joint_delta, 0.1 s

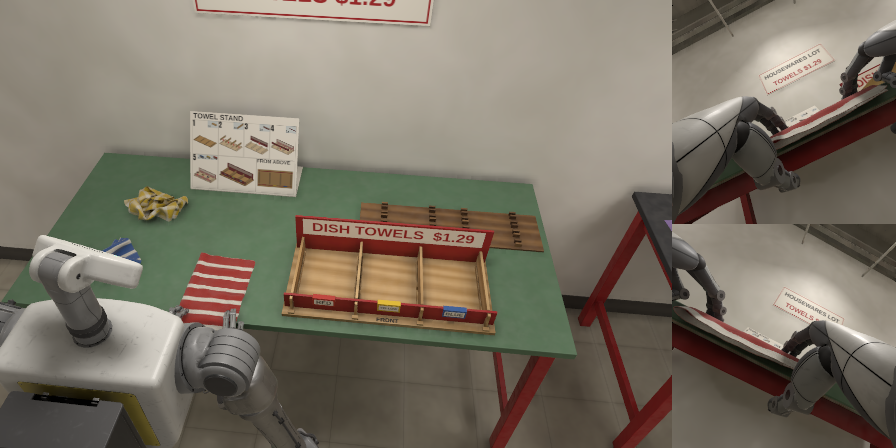R joints -7 23 -44 84 -127 -49 148, 473 -80 -26, 89 21 -40, 41 1 91, 70, tips 12 8 134, 25 94 136, 7 94 135, -11 43 71. L joints 29 31 -104 83 -78 -93 138, 465 72 -27, 89 -21 -41, -42 0 -91, 70, tips 12 -8 134, 25 -94 135, 7 -95 135, -11 -43 71. Torso joints 765. Base. Camera -454 -491 1363, 71 7 -70, 11 -99 1

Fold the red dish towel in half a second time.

R503499501497502503500499t500501500i500500500m499498500r500500500 L501499501497502503502499t500500500i500500500m500501500r500500501 B500500500
